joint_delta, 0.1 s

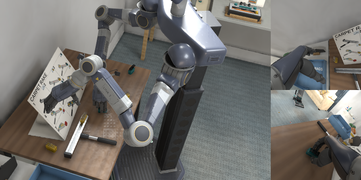R joints 48 66 -131 98 81 -23 -37, 328 -67 35, 0 0 -100, 7 100 0, 31, tips 15 24 124, 24 70 125, 6 70 125, -10 40 66, -21 39 59. L joints 41 71 -58 103 47 -98 41, 534 189 360, 0 0 -100, -100 0 0, 96, tips 15 12 123, 21 -106 124, 4 -106 125, -13 -107 122, -28 -104 102. Torso joints 685. Base. Camera 525 1011 1238, -24 -68 -69, -97 24 10

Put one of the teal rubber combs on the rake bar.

R497490497489498505495484t500509500i500492500m500492500r500500500l500500500 B500500500
